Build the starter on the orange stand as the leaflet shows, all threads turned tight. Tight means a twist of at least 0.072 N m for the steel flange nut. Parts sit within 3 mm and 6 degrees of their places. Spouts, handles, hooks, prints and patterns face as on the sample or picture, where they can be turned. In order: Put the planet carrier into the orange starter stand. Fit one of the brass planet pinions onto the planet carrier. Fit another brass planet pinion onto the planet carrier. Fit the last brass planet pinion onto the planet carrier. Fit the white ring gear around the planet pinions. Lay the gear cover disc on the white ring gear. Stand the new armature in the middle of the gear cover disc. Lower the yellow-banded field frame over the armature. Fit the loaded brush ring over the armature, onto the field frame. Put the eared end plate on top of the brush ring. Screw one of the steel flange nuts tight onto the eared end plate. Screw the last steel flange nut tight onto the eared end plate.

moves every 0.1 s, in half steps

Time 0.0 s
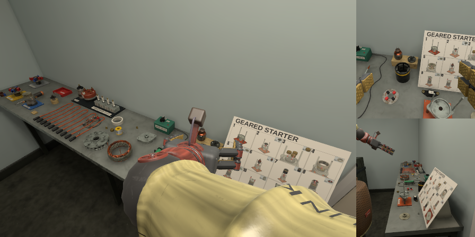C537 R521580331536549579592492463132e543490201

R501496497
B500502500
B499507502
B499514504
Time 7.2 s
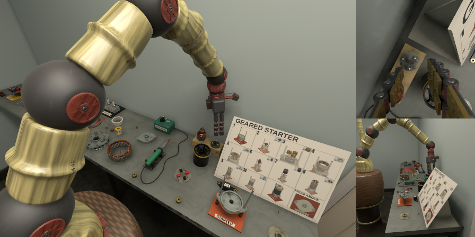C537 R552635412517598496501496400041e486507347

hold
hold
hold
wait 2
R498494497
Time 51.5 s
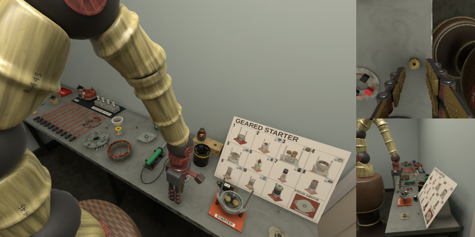C537 R505663342500600500450500413035e468501312

hold
hold
R502498499
hold
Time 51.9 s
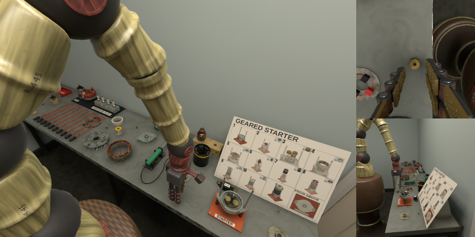C537 R505663343500600500450500413035e468501312

R502498499
hold
hold
hold
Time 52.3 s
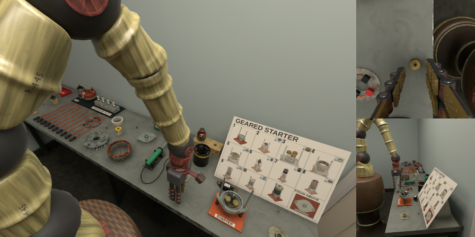C537 R505663343500600500450500413035e469501312

hold
R499500498
R501514497
R502530499
R502540499
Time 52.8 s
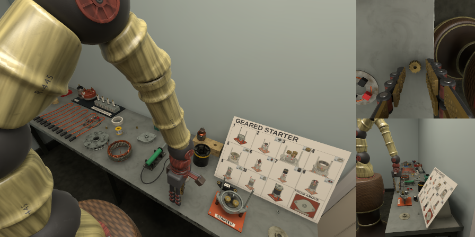C537 R505667343500600500450500413035e471503314

R502536499
R501520497
hold
hold
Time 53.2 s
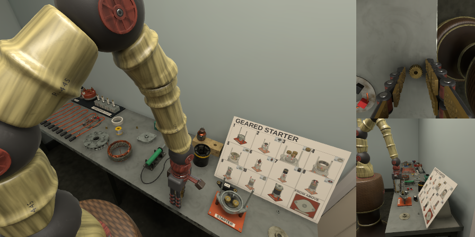C537 R506671343500600500450500413035e475506317

R497496499500500500475
R499498498
hold
R499498498
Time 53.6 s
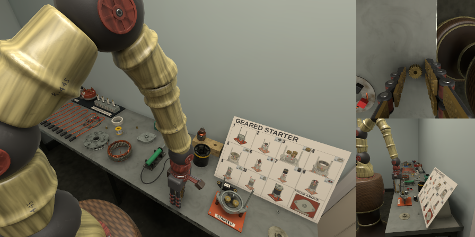C537 R506672343500600500450500413030e475506317

hold
hold
hold
hold
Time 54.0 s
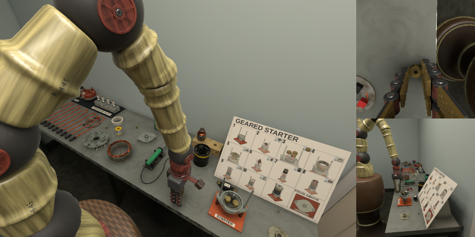C537 R506672343500600500450500413020e475506317

hold
hold
R499478498
R502456499502500499500
R504422500504500495500
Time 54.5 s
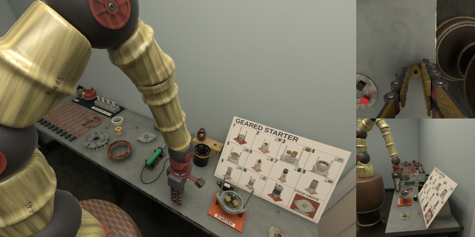C537 R506668343500600501450501413019e472504314

R508402497506500491500
R521386499512500485500
R534384497518500479500
R550388496516500478500
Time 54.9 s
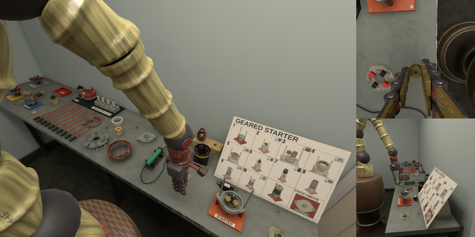C537 R510647343510599509451513414019e454493299

R562394493514500477500
R578404493507500481500
R589414490503502486500
R600426488498502494500
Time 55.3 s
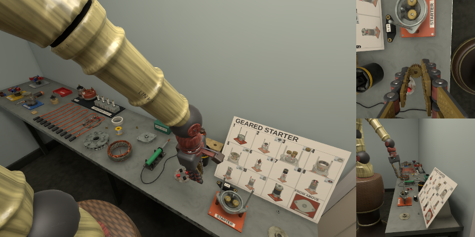C537 R522629341522596516454524415019e444490290

R604436488494502499500
R608446488488500510500
R607458486484500522500
R603494486482500528500
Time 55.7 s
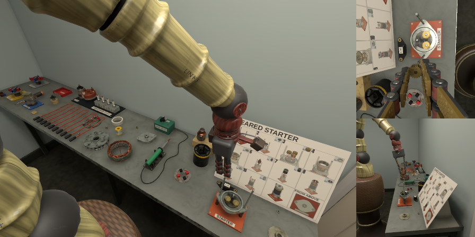C537 R545616339516598509452516414019e457490295

R587538487483500530500
R553582490487500520500
R520604494494500509500
R496608498498500501500
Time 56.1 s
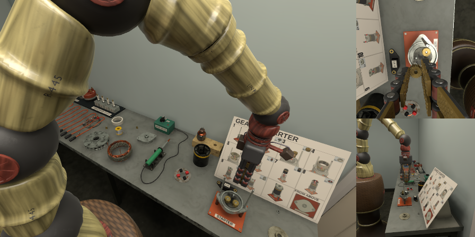C537 R559630338499600500451500413019e480499304

R490596499
R493574500
R497552499
R497522499
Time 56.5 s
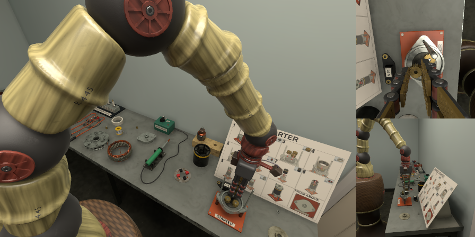C537 R558646338500600500451500413019e488505307

hold
hold
R497496499
hold
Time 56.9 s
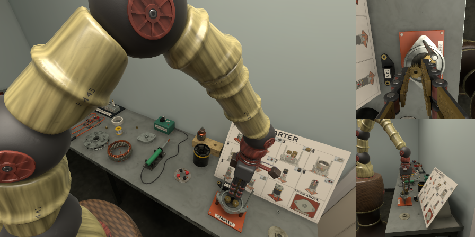C537 R558647338500600500451500413019e489505308

hold
R497500499
R496504500
R496506500
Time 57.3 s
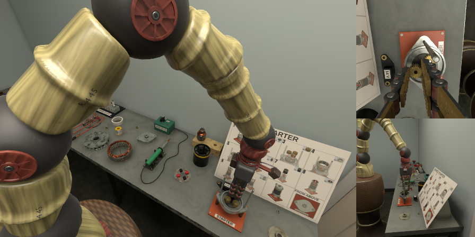C537 R558648338500600500451500413019e489506308

R497508499
R497508499503500501500
R497506499
hold
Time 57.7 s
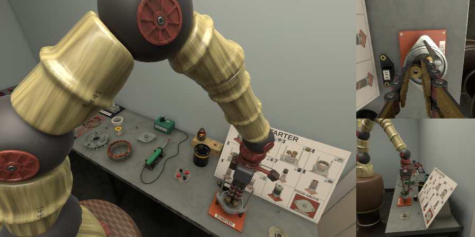C537 R558650338499600501450501413019e490507308

R497498499499500498500
hold
hold
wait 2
R497496499500500500511
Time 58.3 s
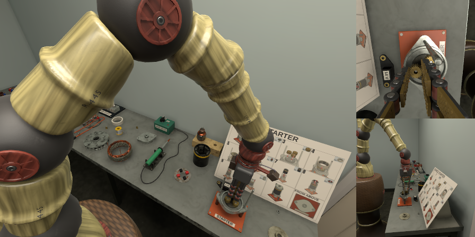C537 R558650338500600500450500413019e490507308

hold
hold
hold
hold
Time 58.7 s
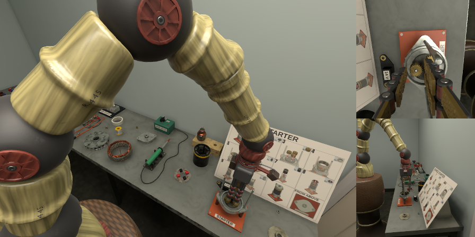C537 R558650338500600500451500413031e490506308

hold
R497488499
R499470498
R499442498
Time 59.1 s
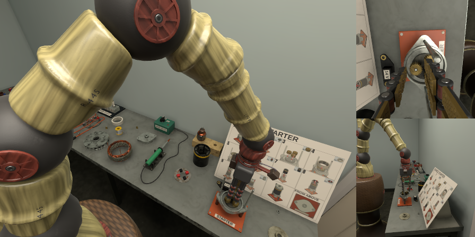C537 R558648338500600500451500413031e489506308

R497412499
R496392500
R495380503502500499500
R480398517505494492503
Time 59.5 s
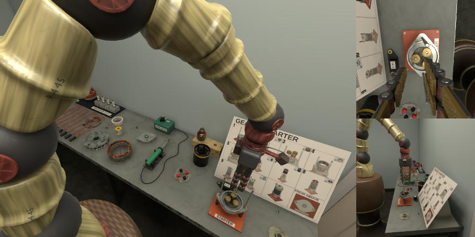C537 R557629338501600501450501413031e479498303

R458430539510486482500
R434468557513480475505
R427490564515478471500
R423504566514476474506
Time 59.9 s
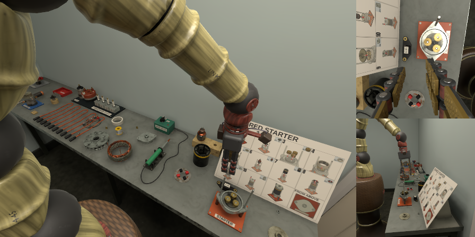C537 R547620348516598510462515409036e461492299

R421510570513474480500
R417510575510472486504
R412510578506472494500
R410512579503472498504
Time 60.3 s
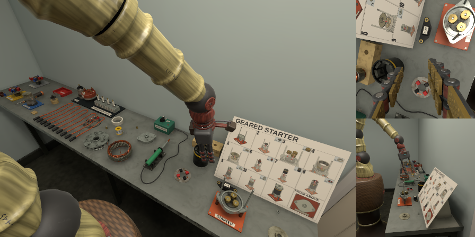C537 R530622362524595519482524405042e451491297

R409512580501470502500
R408512578501470502504
R408512578501470502500
R408514578501470502503
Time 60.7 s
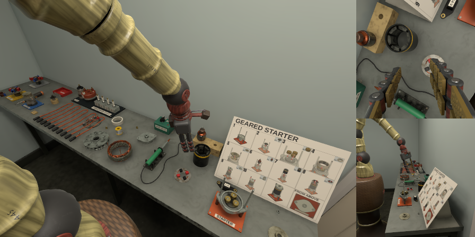C537 R512625379520595523501524403049e448491300

R409512580501470502500
R409512580504470502504
R409512580504472502500
R410512579503472501504
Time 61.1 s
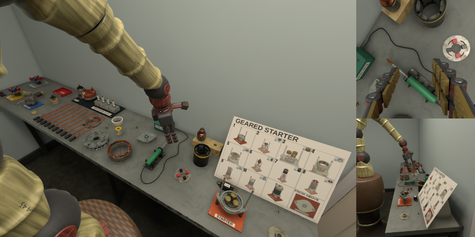C537 R494628395515595527520524405056e447492306

R410512579503470501500
R408514578503470501503
R408512578503470501500
R409512577502470499504e489514561
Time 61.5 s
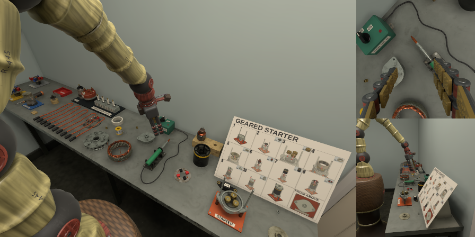C537 R475631411511595530539524411061e445495315

R410512579503470501500e489516564
R409512580504472500504e484520565
R410514579504472500500e482524564
R410512579503470498504e480526565
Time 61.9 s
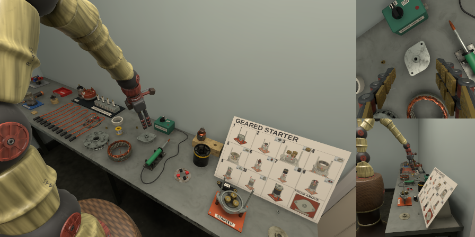C537 R457633427506594533556524421069e442498327

R410512579502470499500e477530567
R408512578502472499503e474532567
R410512579503472498500e472534568
R410510579503472498504e469536567
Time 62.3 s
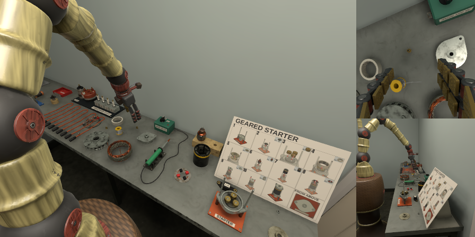C537 R438636443502594535571523434075e437503339

R410512579502472496500e468540568
R409512577501472494504e463544569
R410512579502472492500e459548569
R414520577499474487503e452558573
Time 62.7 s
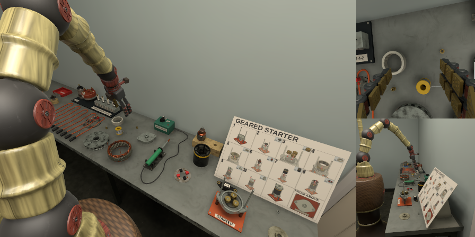C537 R420639459499594535584520449082e429511351

R416534573497476481500e444570579
R428554563495480477500e441580578
R448574545495486477500e448584574
R471578526498492482500e460576559
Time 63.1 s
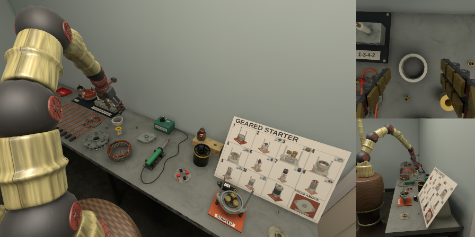C537 R406647471507595531591506460084e419524365

R489562509e477556541
R499536498
hold
R502500496500500500500
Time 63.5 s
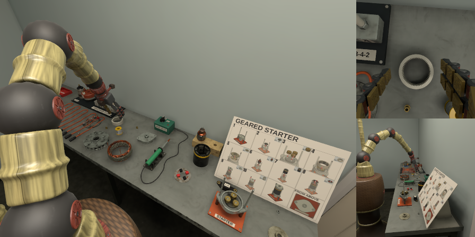C537 R404659473512594531592501462084e416530369

hold
hold
hold
hold
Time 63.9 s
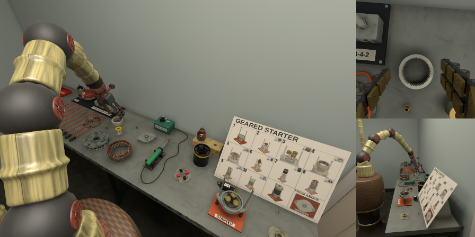C537 R404659474512594531592500462084e416531370

R501496494
R501496494
hold
hold
R500506496
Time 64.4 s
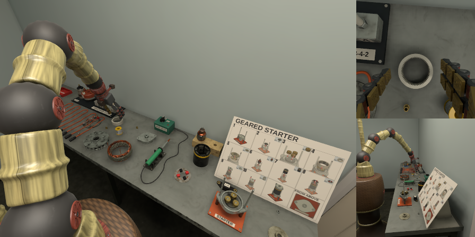C537 R404659473512594531592500462084e416531370

R500520496
R500534496502500499500
R498536497
R498532497
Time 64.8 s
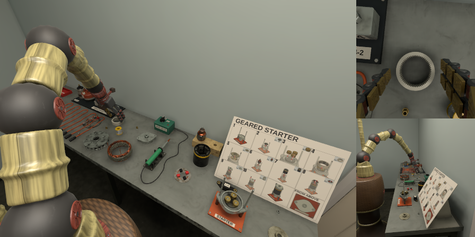C537 R404666473513594531592500462084e415534371

R501522497
R502512496
hold
hold
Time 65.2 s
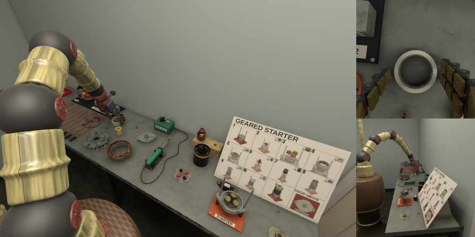C537 R404669473513594531592500462084e415536373

R501496497500500500476
R501496497
hold
hold
hold
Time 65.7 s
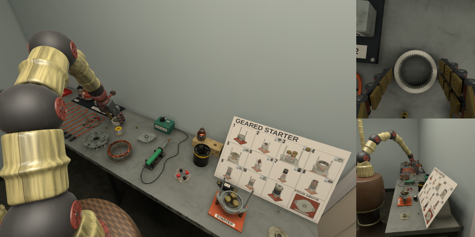C537 R404669473513594531592500462076e415536373

hold
hold
hold
hold
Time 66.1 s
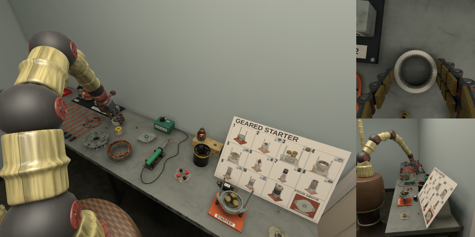C537 R404669473513594531592500462070e415536373

hold
R501478497
R502456496501500502500
R507426493502502506500
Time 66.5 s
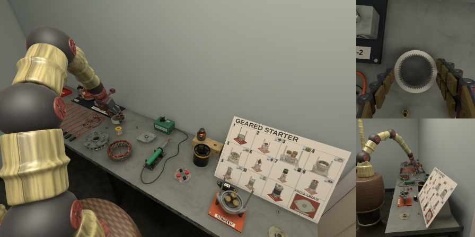C537 R404664473512594532592501462070e415534371

R517408482501504513500
R532398468504506521500
R546404454506510525500
R563422438505516523500
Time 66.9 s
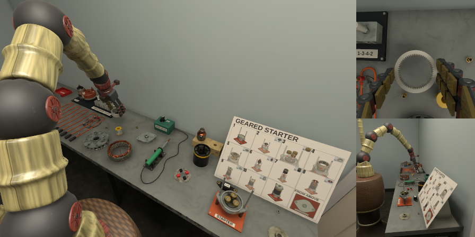C537 R411646466501594535589515457070e423519361

R574442431503522519500
R582460424501526513500
R584472420498526508500
R585476417498526504500
